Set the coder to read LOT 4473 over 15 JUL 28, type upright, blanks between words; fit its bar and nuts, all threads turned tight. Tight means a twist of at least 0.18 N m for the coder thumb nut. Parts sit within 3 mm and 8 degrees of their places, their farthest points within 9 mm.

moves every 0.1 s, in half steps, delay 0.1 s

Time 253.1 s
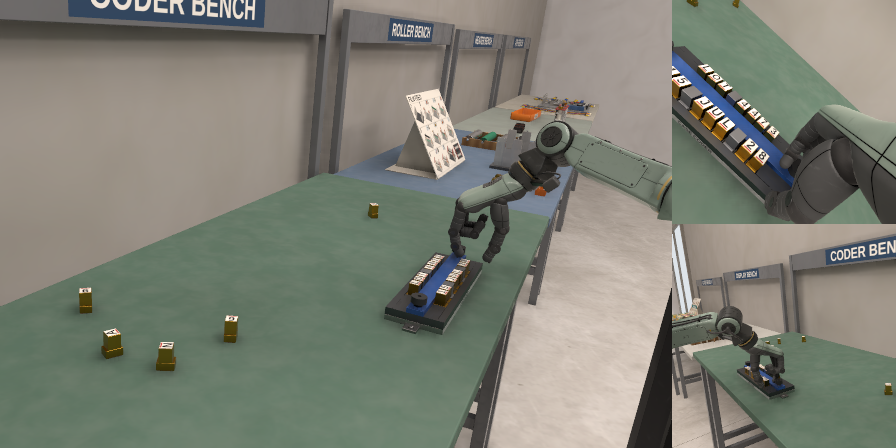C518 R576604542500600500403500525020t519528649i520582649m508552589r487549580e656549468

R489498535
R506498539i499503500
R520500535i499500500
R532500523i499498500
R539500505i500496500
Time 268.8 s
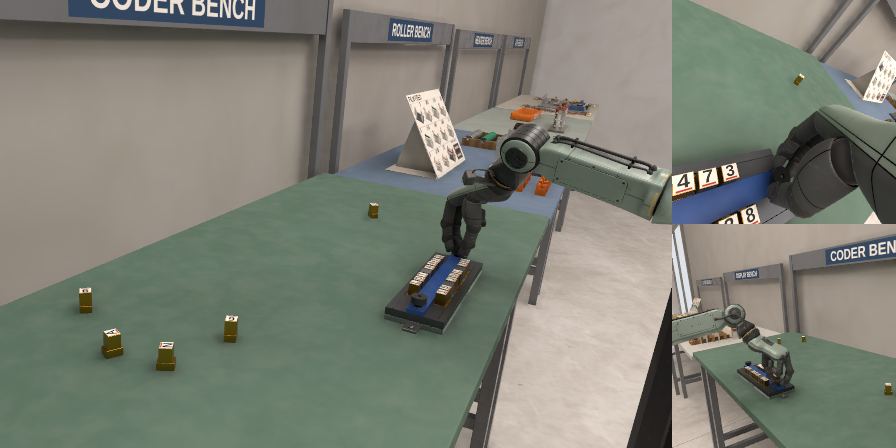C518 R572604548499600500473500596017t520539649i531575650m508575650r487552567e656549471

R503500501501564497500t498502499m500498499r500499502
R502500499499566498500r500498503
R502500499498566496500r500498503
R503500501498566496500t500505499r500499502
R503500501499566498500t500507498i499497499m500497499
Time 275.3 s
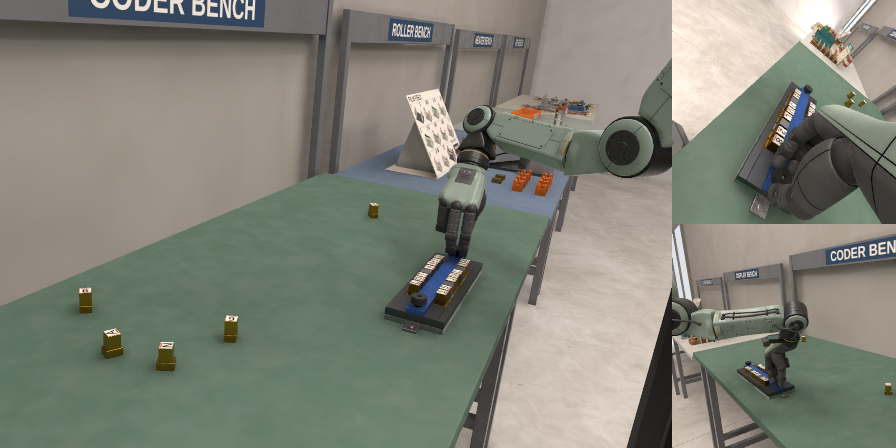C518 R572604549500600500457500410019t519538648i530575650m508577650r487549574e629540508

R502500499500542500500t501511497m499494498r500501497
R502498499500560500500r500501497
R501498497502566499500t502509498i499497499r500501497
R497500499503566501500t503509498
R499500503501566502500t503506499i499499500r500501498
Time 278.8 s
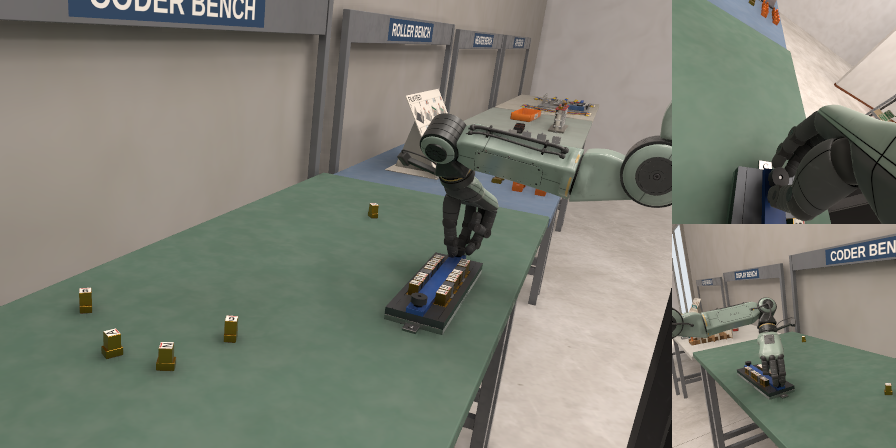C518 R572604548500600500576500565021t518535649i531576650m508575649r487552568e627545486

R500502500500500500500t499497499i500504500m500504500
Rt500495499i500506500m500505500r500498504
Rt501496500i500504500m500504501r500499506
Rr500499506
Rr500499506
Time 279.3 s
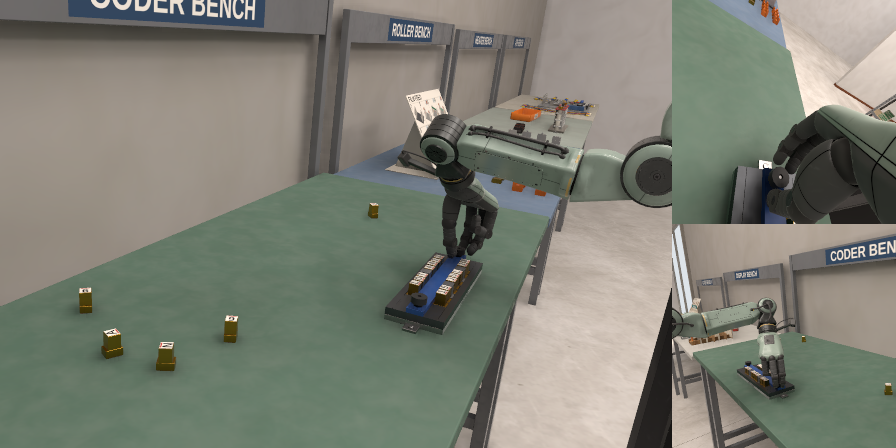C518 R572604548500600500576500565031t518531648i531581650m509581650r487551573e628545486

Rt501500500r500498505
R500500500500492500500r500498505
R500500500500464500500
R501500497500436500500i499500500
R501498497500424500500
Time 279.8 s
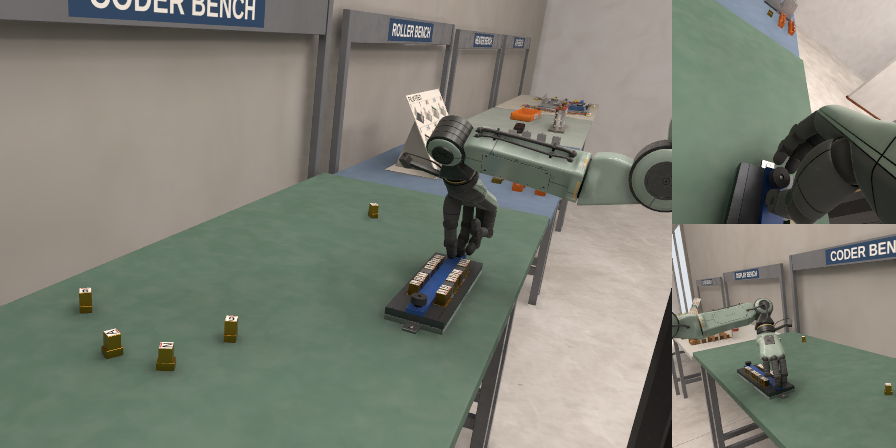C518 R572605548501600499557500582031t519531648i531582650m509581650r487548580e634547482

R502498499501424502500
R502500499501424502500
R502500499501426502500
R503500501501432502500
R503500501501436502500
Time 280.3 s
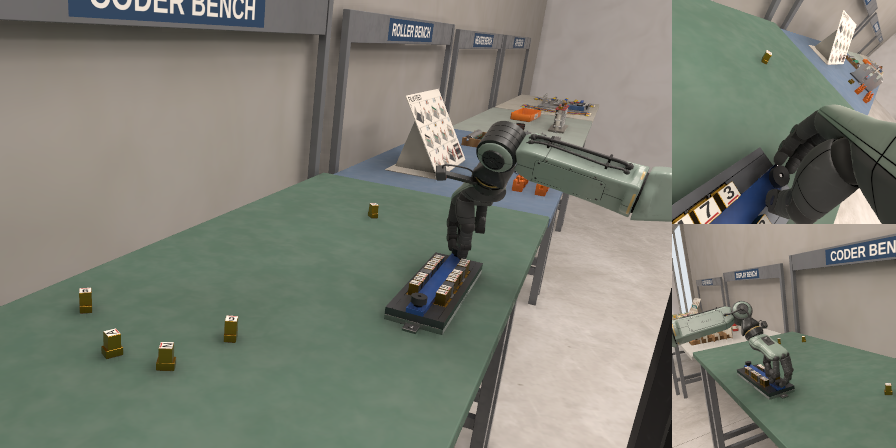C518 R572604548501600499496501600031t519531648i530582650m509581650r487548580e649549475

R502500499501440502500
R500498500501446502500
R501498502501448502500
R501500502501450502500
R502502499501450502500
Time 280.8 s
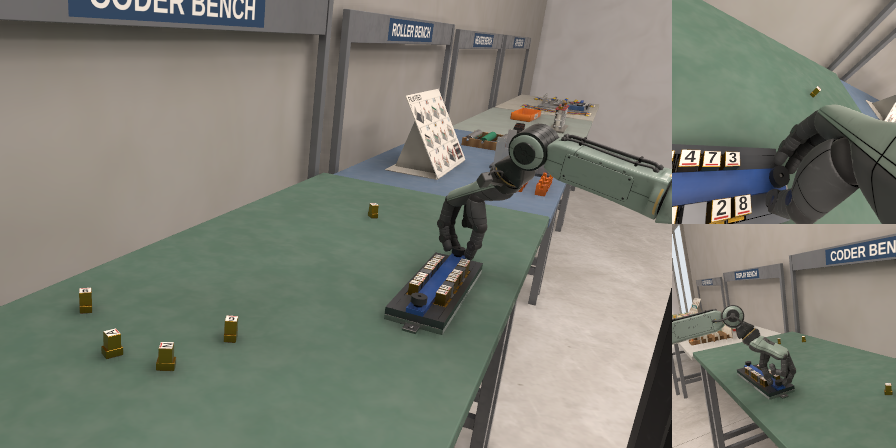C518 R572604548501600500444501583031t519531648i530582650m509581650r487548580e657549470

R502500499501450502500
R501500502500450500500
R501500502500450500500
R501500502500450500500
R500500500500448500500
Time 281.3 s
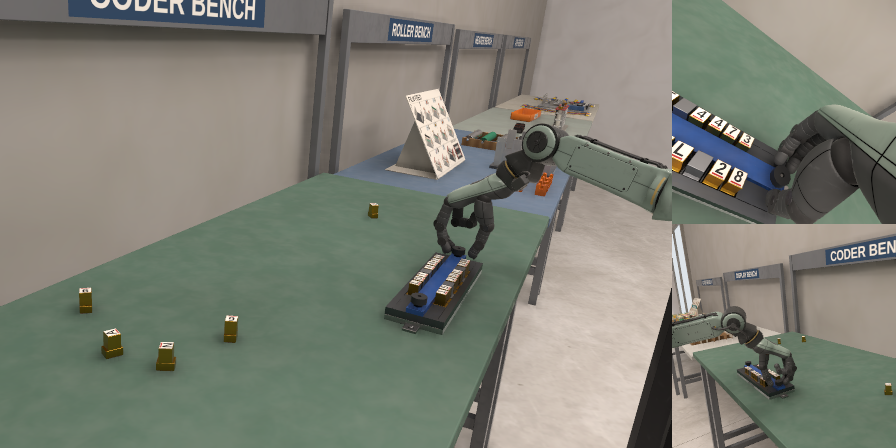C518 R572604548500600501412500548031t519531648i530582650m509581650r487548580e656549470

R501498502500442500500
R503500501497438499500
R501500502497432499500
R501500502500426500500
R501500502500424500500
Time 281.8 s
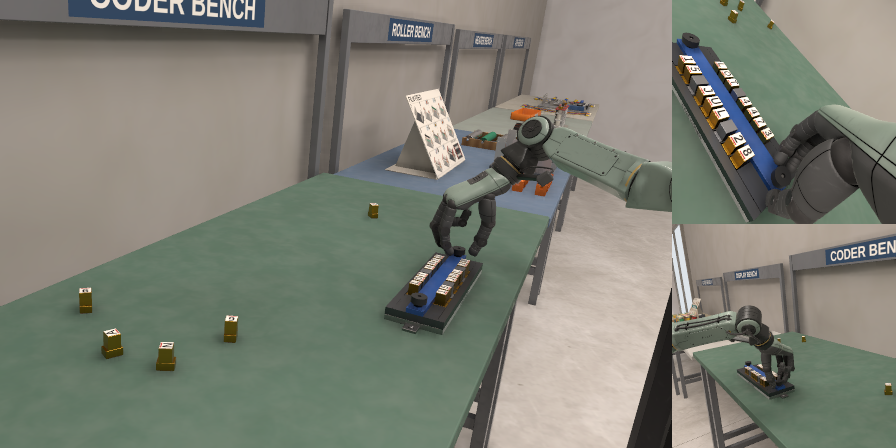C518 R572604548500600501401500490031t519531648i530582650m509581650r487548580e648549481

R501500502499424498500
R498500501499424498500
R498500501499422498500
R500500500498422496500
R500500500498426496500
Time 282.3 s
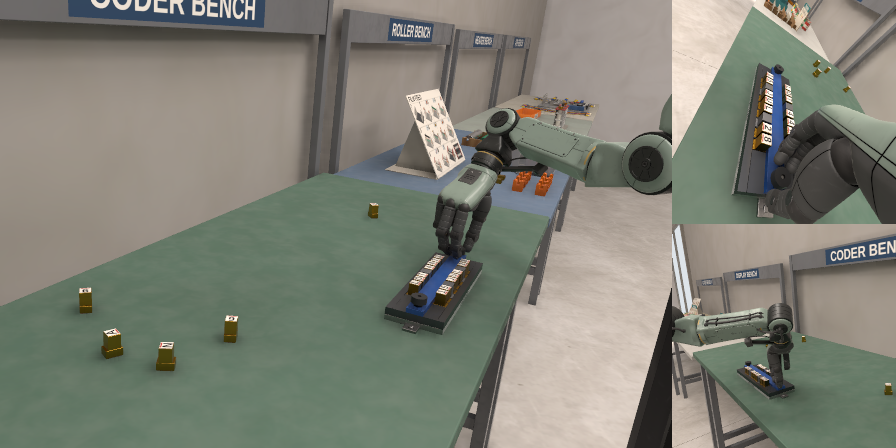C518 R572604549498600501433500426031t519531648i530582650m509581650r487548580e637544500

R500500500499452498500
hold
hold
hold
hold
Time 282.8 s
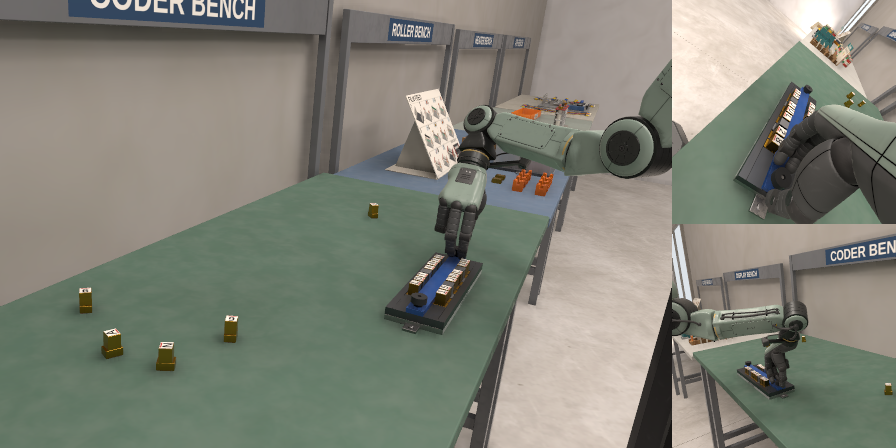C518 R572604549499600500457500410031t519531648i530582650m509581650r487548580e630540508

Rt500502500i500498500m500497500
Rt500504500i500496500m500495500
Ri500496500m500495500
Rt500504500i500496500m500496500
Rt500503500i500496500m499500500
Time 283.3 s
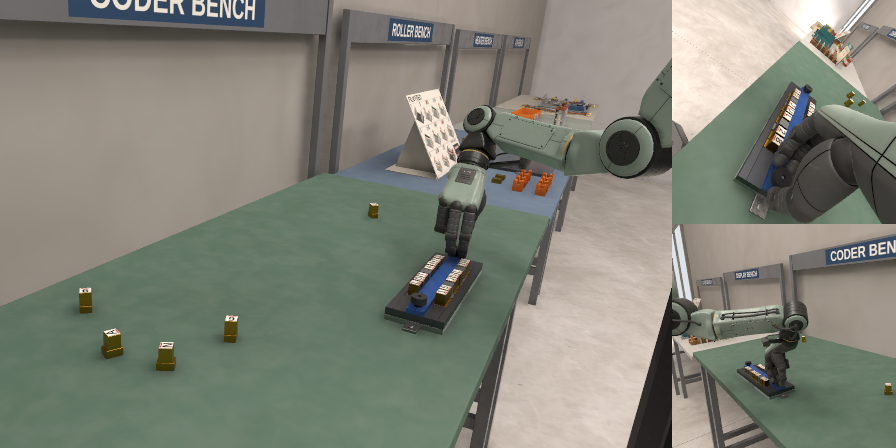C518 R572604548499600500457500410024t519534648i530578650m509577650r487548580e630540508

Rt500501500i501500500m500498499
Rt501505498i500499499m500496498r500500498
Rt501510497i499497498m500493497r500500496
Rt501507498i499497499m499494498
Rt501507498i500497499m499493498r500500496
R500498500t501509498i500497500r500500497
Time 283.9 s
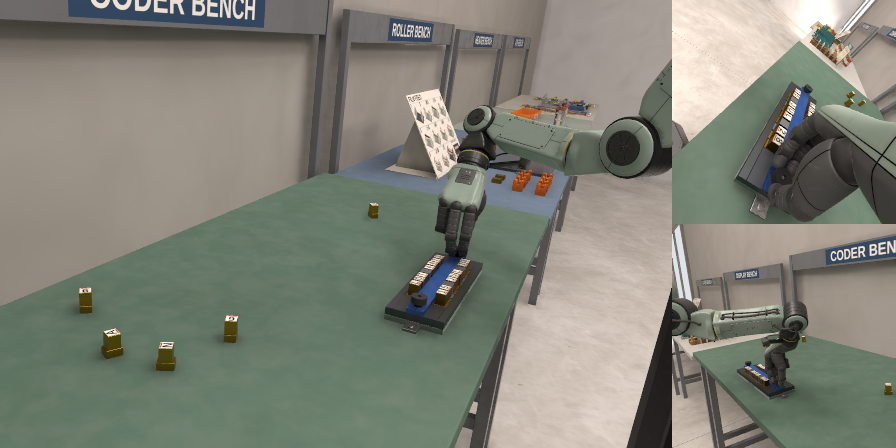C518 R572604548499600500457500410018t520538648i530575649m508576650r487548576e630540508

Rr500500497
R500498500500512500500t501510498i499497500m500493498r500501497
R500498500500538500500i499496499m500492497r500501497
R502498499500560500500t500510498r500501497
R502500499500566500500t501510497r500501497
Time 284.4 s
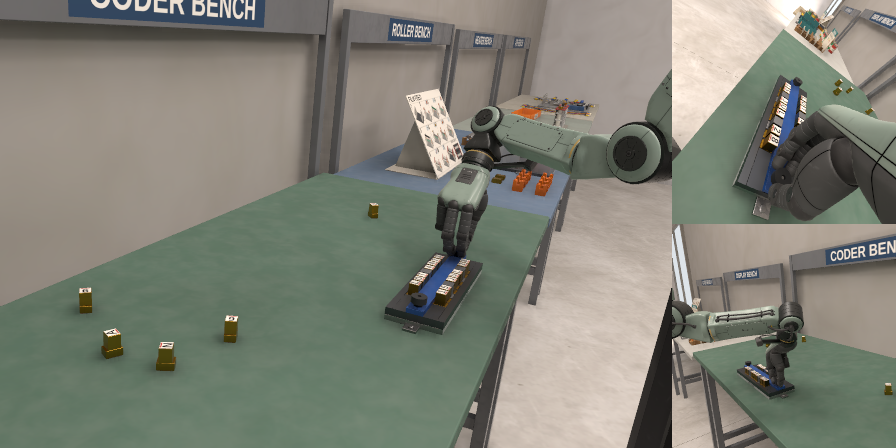C518 R572604548500600500440500420017t518538648i530573649m508576650r487549571e632541505

R500500500503566501500
R501500502503566501500t505510498r500501498
R501500502500566500500t506508498i500499500m499490497r499502499
R499500503500568500500t508507499m499491497
R499500503503568501500m500492497
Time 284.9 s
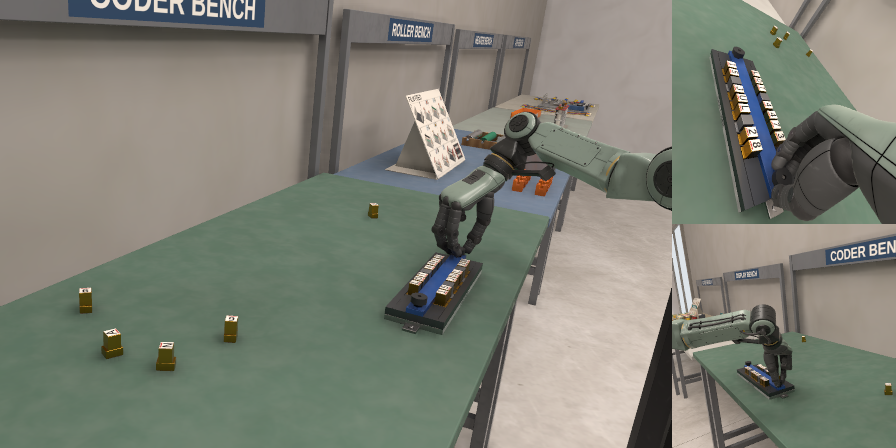C518 R573604548501600499404500471017t516539648i531572649m508577651r486552567e643547490

R500500504503568501500t504505499i499501500
R502502504502566499500t501504499m500492497
R501502502502562499500t501503499
R502500499503560501500
R503500501503556501500t503505499
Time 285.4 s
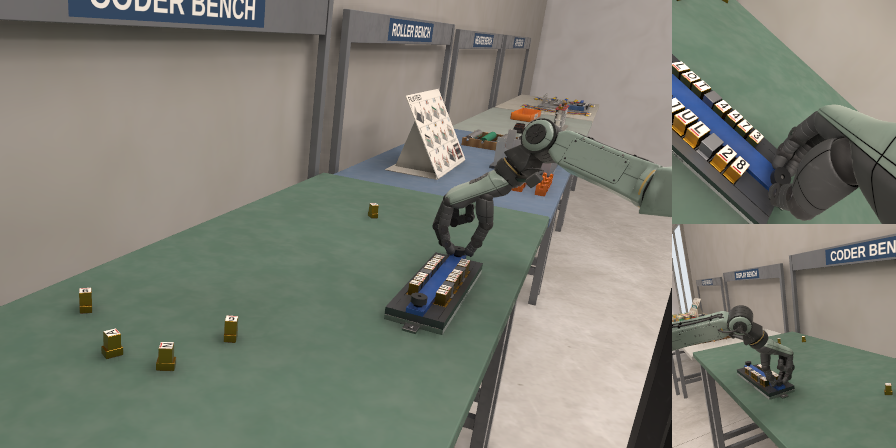C518 R572604548500600500405500532018t518538648i531574649m509576650r486552568e652549475

R503502501502552499500i499497499
R502502499501550497500t503508498i499495499m499492497
R502502499501550497500
R502502499500550500500
R502502499500550500500m500494498
